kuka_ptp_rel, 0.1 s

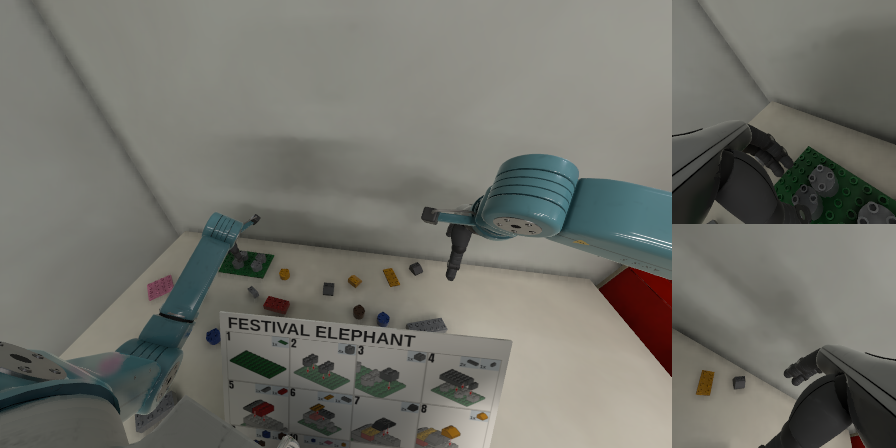R joints 100 26 -87 109 -123 89 -97, 514 -57 259, 0 0 -100, 100 0 0, 96, tips 15 -12 123, 21 106 124, 4 106 125. L joints 15 26 12 102 -9 -95 75, 450 520 55, 18 -1 -98, -6 -100 0, 44, tips 15 -17 124, 24 -76 125, 7 -77 125. Torso joints 302. Base. Camera 148 34 586, 70 30 -65, 40 -92 0

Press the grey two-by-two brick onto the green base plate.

L: PTP_REL {A1 -2.38, A2 2.58, A3 2.07, A4 -0.37, A5 5.56, A6 4.41, A7 -5.84}
L: GRIP(44.6)
